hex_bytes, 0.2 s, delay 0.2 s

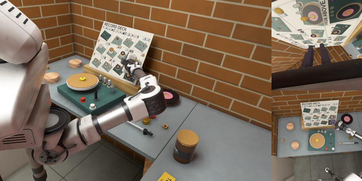R -24 478 1130, -23 18 96, -31 92 -24, 19. Base. Camera 719, 4 52 85, 100 -8 0

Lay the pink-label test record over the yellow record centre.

B568D469E7B2AA678BD40800800800
